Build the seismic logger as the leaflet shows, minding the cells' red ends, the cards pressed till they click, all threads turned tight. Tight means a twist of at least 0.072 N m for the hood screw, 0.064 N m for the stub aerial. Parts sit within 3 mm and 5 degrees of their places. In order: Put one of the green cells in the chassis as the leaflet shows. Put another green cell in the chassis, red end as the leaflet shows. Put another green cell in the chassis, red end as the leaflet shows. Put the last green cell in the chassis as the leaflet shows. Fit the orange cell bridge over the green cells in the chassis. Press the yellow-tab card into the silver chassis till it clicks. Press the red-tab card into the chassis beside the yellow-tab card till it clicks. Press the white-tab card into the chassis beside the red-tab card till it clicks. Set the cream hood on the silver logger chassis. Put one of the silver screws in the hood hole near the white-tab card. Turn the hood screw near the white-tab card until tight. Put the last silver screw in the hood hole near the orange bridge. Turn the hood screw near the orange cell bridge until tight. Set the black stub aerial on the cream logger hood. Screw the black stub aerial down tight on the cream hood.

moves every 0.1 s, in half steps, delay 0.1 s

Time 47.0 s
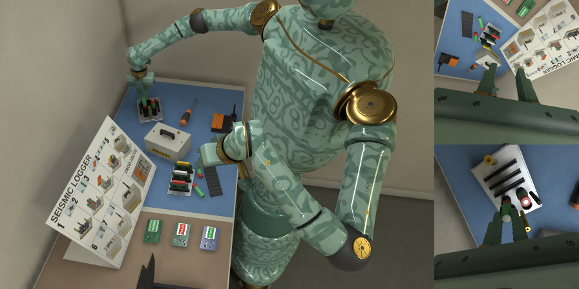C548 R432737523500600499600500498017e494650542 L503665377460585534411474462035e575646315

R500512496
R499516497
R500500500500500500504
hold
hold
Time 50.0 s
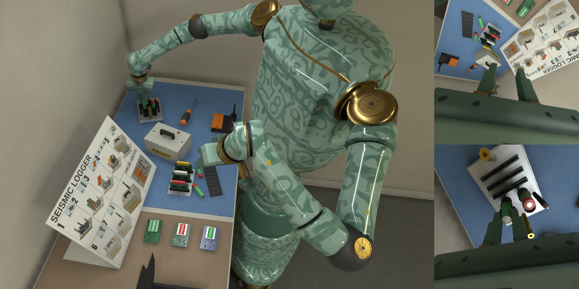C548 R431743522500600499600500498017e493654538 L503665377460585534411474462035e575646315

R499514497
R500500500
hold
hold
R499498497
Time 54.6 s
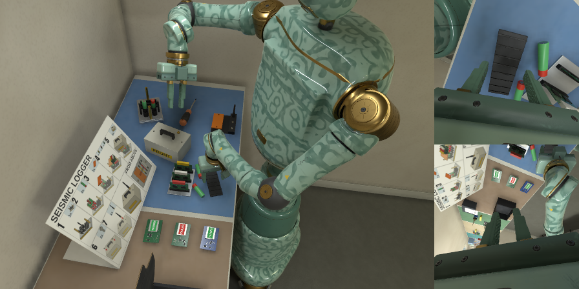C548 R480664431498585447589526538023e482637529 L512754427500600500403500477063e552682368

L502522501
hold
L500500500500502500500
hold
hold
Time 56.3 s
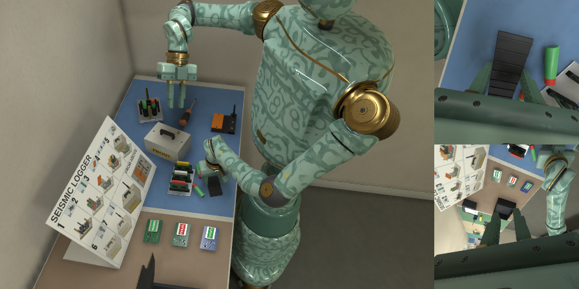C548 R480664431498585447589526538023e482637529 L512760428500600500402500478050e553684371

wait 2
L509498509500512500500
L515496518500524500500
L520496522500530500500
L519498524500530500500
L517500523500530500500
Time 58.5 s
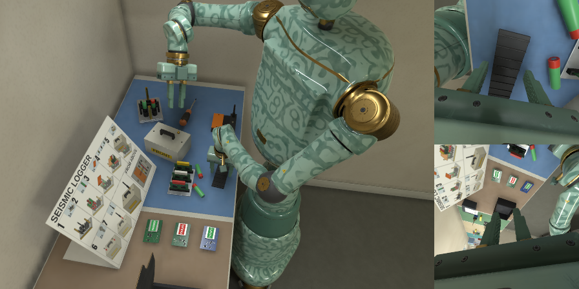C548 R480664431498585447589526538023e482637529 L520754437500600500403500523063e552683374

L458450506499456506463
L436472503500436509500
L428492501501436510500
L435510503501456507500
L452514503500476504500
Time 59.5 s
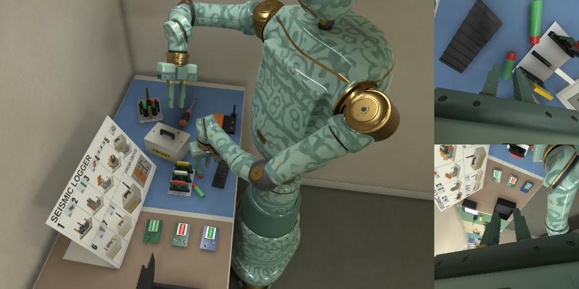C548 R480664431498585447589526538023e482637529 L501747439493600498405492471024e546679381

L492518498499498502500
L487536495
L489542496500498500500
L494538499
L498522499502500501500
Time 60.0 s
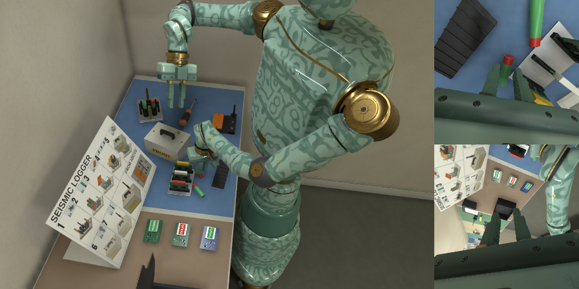C548 R480664431498585447589526538023e482637529 L498755438492600497405492469024e546680384

hold
hold
hold
L500500500
L500504500
L500508500
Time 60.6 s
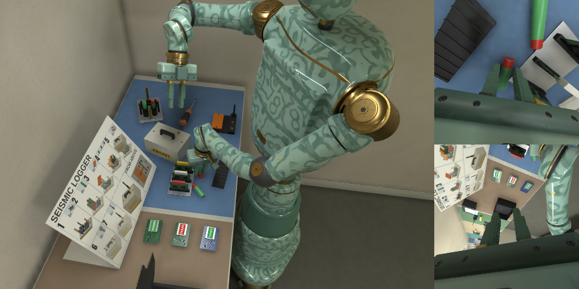C548 R480664431498585447589526538023e482637529 L498757438492600498405492469024e547680385

L500510500
L500508500
L500504500
hold
hold
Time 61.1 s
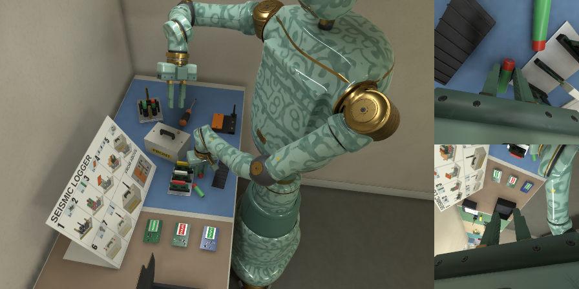C548 R480664431498585447589526538023e482637529 L498759438492600498405492469024e547680386

L500500500500500500487
hold
hold
hold
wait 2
R510488474500500500515 L508468502
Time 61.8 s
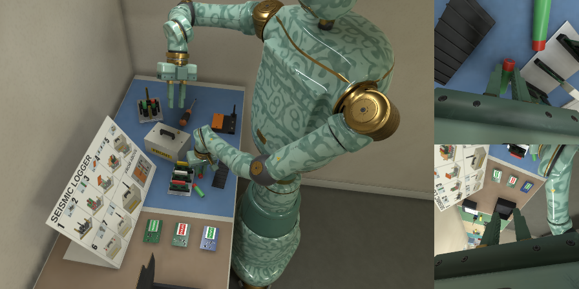C548 R480664431498585447589526538023e482637529 L498759438492600498405492470018e547680387

R520478447 L514434503
R525476434 L516412500
R524476436 L516400495503500502500e488484452
R525474438 L507392479516502509500
R522476444 L497390457529504514500
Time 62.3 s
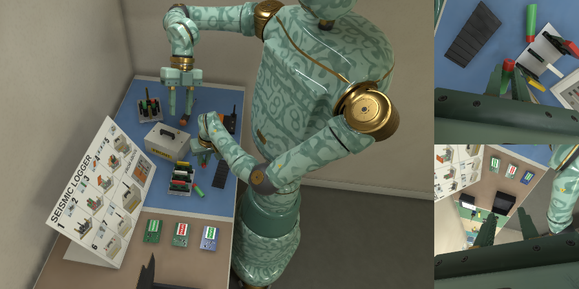C548 R485659416498585448589526538038e476634515 L501738438489599501405490469018e546679378

R514486462 L488388439536504518500
R508496486 L485388432540504522500
R502498501 L486390435542504523500
L483388436542504523500
L484388434542506523500e565480415
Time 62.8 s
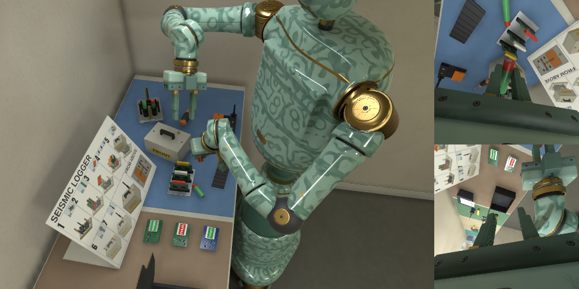C548 R487656410498585448589526538038e474632506 L498709421472589536407483468018e555674347

L484386429542506523500e569480426
L484384429542504523500e567478437
L485384432544504524500e561480447
L482386437544504524500e554486461
L476396448539504524500
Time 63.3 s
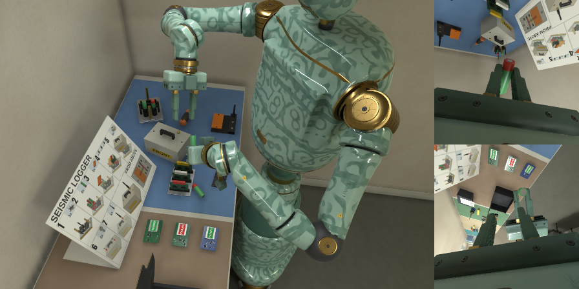C548 R488657410498585447589526538038e474632506 L493678402458561567410477464018e572668328

L469446490525502516500
L466500532512500507500
L476514535
hold
hold
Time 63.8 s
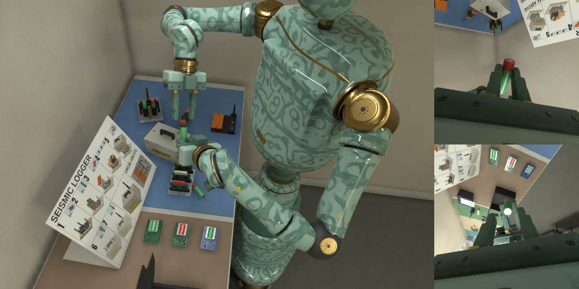C548 R487657410498585447589526538038e474632506 L486671403454545576411475461018e572670329

hold
hold
hold
R501500503
hold
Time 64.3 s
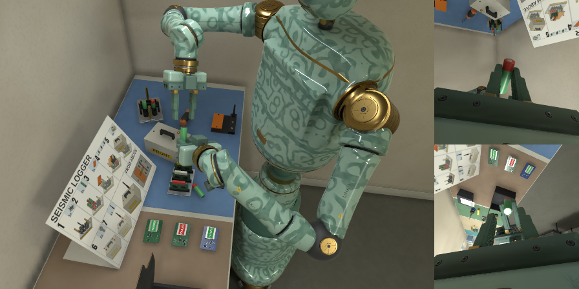C548 R487657410498585447589526538038e474632506 L486671403454545576411474461018e572670329

hold
hold
hold
R501514489500500500494
R504528477500500500489
R505534471
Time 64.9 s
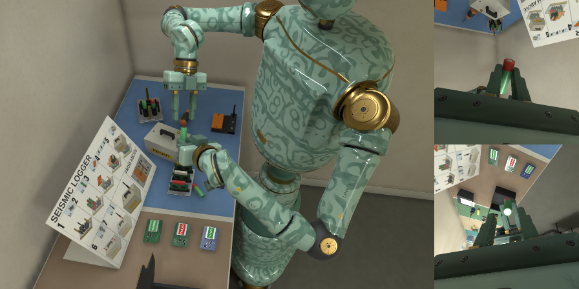C548 R488658410498585448589526538038e474632506 L486670403454545576411474461018e572670329

R505530475499500502500
R503518486
hold
hold
R502498501500500500484
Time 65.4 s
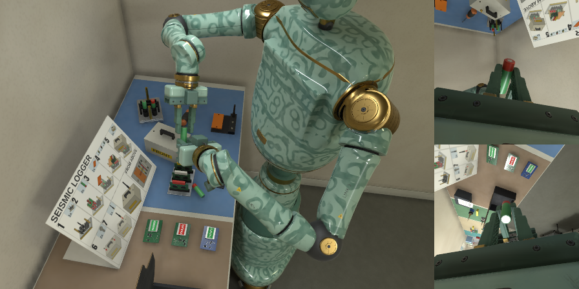C548 R488664404497585447588527538027e475637501 L486670402454545576411474461018e572670329

hold
hold
R502500501
L500500500500500500516
hold
hold
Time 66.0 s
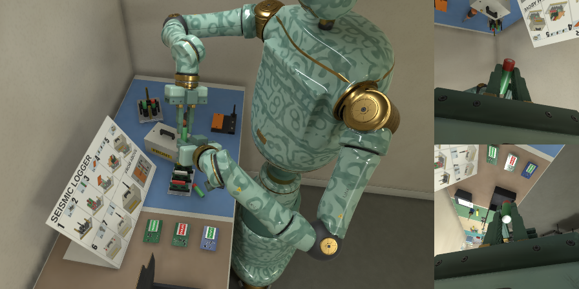C548 R488664404497585447588527538017e475637501 L486671402454545576411474462028e572670329

R500498500
L505494496
L522478464
L538464436
L531472453
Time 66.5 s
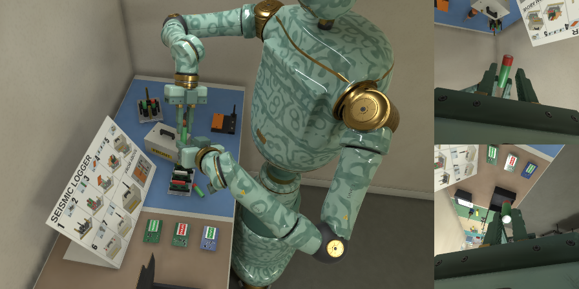C548 R488664405498585447588526538017e475637501 L489668397454545576411474461034e575668327

L513490484
hold
hold
hold
hold
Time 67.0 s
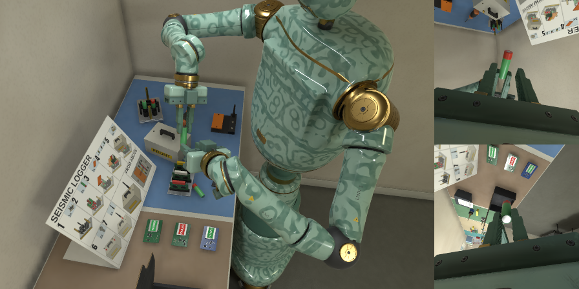C548 R488664404497585447588526538017e475637501 L492665393454545576411475462034e579665323

R503498499 L501498498
R503498499 L501498498
hold
hold
R485502551 L506552517485496485496
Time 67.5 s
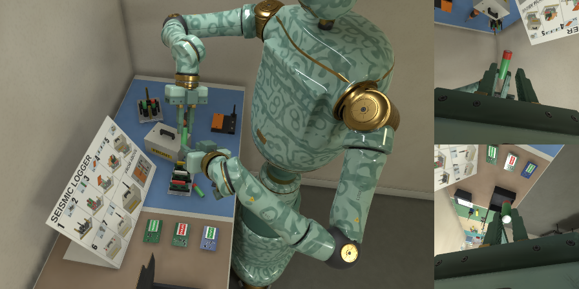C548 R489664404497585447588527538017e475636501 L492665393454545576411474462034e579665323

R468504603 L508604534470490467492
R460504626499500497500 L507618545464488462500e455506523
R462504618 L509618542462488461500e446510532
R479502571503498499500 L512616536461486463500e442512539
R495500522 L512616532460484464500
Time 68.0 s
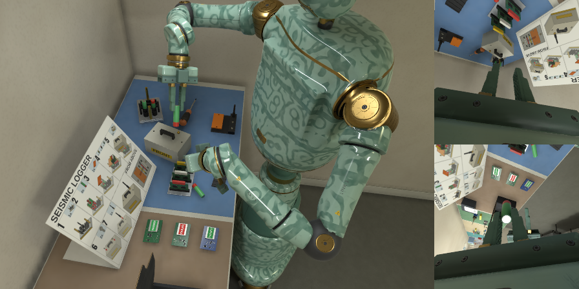C548 R480665430498585447589526538017e481637526 L494693402466576555410490458026e571667327

L513616530462484465500
L512614532461484467500
L512610536460484469500
L512610536459482470500
L511602529463484475500
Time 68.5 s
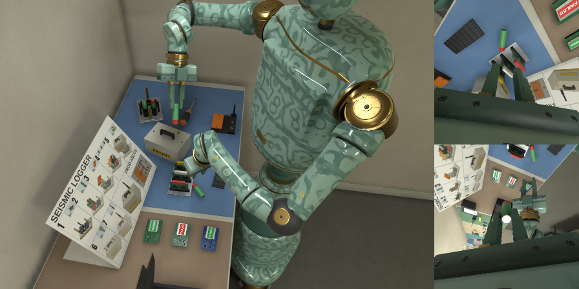C548 R480665431498585448588526539017e482636529 L497724412489598519416500446026e553671344

L511592522471488482500
L507580513483494489500
L504566505
L502540501
hold
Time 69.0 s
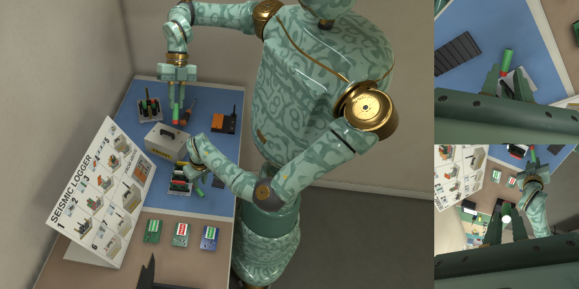C548 R480665430498585448588526539017e482636529 L499747416501600500420501440026e547676363

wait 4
R500500500
L499498502
hold
hold
hold
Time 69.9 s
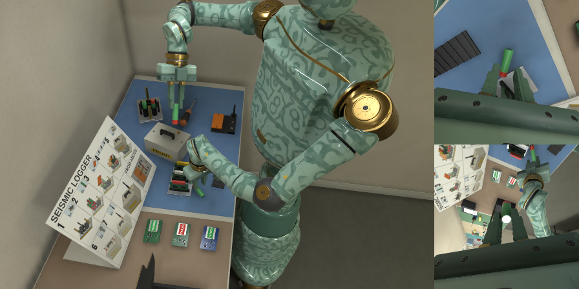C548 R480665430498585448588526539017e482636529 L499747416500600501420500440026e547676364

L503520499
L503538499
L502542501
L499536502
L502522501
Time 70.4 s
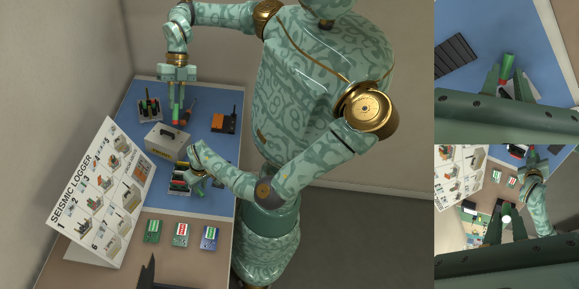C548 R480665430498585448588526539017e482636529 L499755416500600501420501440026e548678366

hold
hold
hold
L500502500
L500506500
L500508500
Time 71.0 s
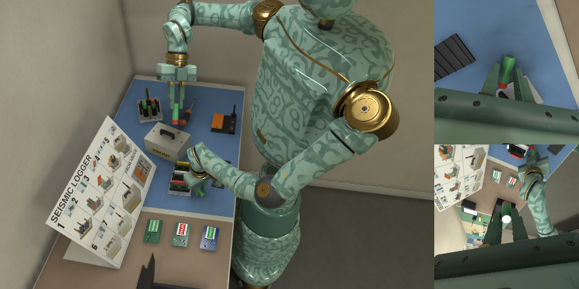C548 R480665430498585448588526539017e482636529 L499757416500600501420500440026e549679368

L500508500
L500506500
hold
hold
L503500499
hold
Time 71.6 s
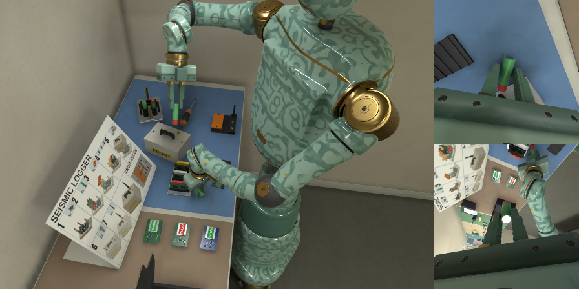C548 R480665430498585448588526539017e482636529 L499759416500600501420500441026e549680369

L500500500500500500486
hold
hold
hold
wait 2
R481526547507508495500 L506468501
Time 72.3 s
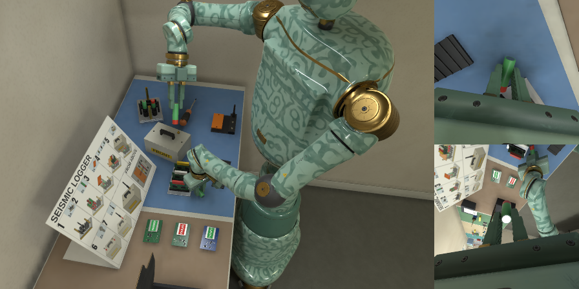C548 R480665430498585448588526539017e482636529 L499759416500600501420501441017e549680369

R462554593516514493500 L511436504
R457564611518516492500 L516412504
R457564611518516492500 L518398501503502502500
R456564608520516493500 L511390483515508510500
R457562606520516493500 L504386468527512517500
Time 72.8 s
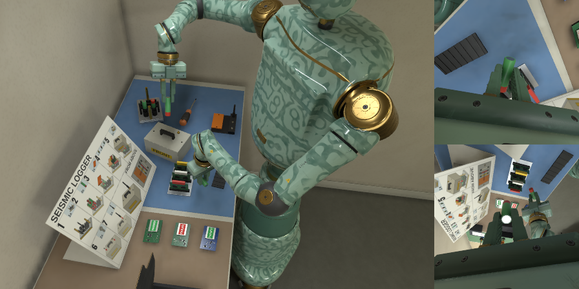C548 R469680456499592460594514530017e491636544 L502738416497600503419500442017e549676360

R457562606520516493500 L497382457536514522500
R456562608521518496500 L495380451538516526500
R456562608521518496500 L493378450538518530500e571476414
R456562608521518496500 L490376451539518533500
R454560607520518497500 L491376449538516535500
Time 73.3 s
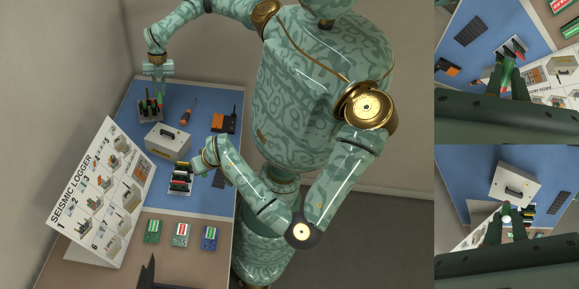C548 R457698485500598478599504516017e500634554 L501706404477590537412496453017e562668334

R454562607520516497500 L492376448538514535500
R456562608520516497500 L491376449538514535500
R457562602519518499500 L491372449537512537500
R465566579513514501500 L492372448536510538500e558488475
R477566554511508501500 L494378449534510537500
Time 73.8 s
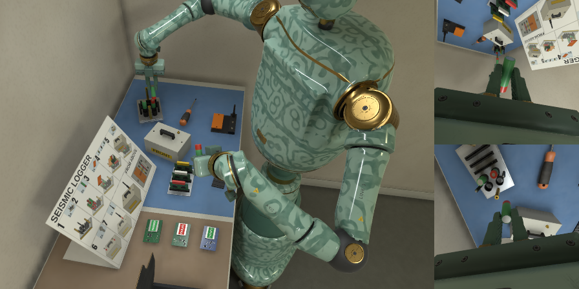C548 R445715514501600495600499501017e502636555 L498672390458561568410482461017e580660319

R488542525506504501500 L498424467521506523500
L500472488509502509500
R499500497
hold
hold
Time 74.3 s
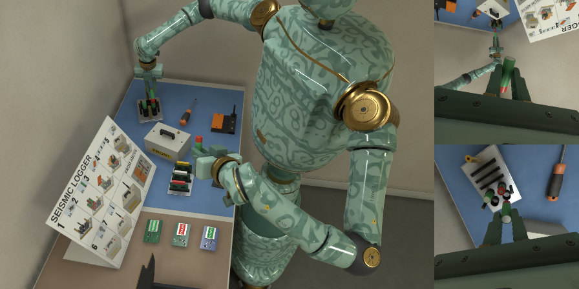C548 R443723519500600499600500498017e501640553 L498659385454545576411474461017e586660317

hold
R499498497
R499498497
hold
hold
R502522501
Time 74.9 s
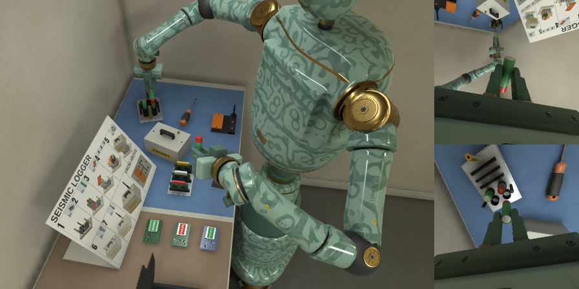C548 R442723519500600499600500498017e501640553 L498659385454545576411474461017e586660317

R503546504501502498500
R503556504
R502552501
R502532501
hold
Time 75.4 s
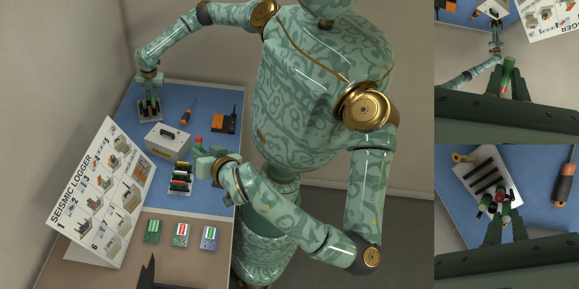C548 R443735519501600499600499498017e499645550 L498660385454545576411474461017e586660317

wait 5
R502500501
hold
hold
hold
R500500500
R500504500
